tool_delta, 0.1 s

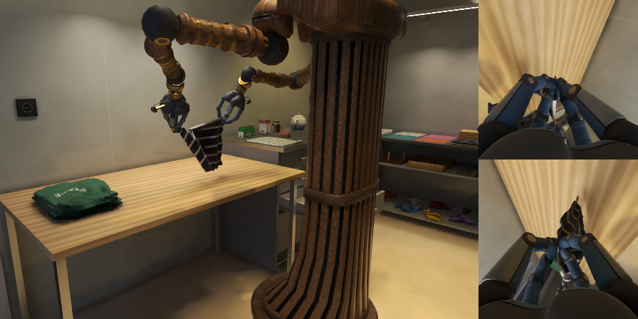R -86 202 1843, -48 87 12, -2 12 -99, 1, tips 0 -10 174, 11 1 174, 2 10 174, -10 -1 173. L -311 202 1609, -16 83 54, -99 -15 -6, 0, tips 0 6 182, 13 -3 175, 5 -12 184, -9 -3 181. Base. Camera 1319, 0 22 98, 100 0 0

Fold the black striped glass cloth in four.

R501503496500500500499t500521484i467499473m499466472r532501473 L501498495t500461472i464503471m495555454r548503457 B467510500
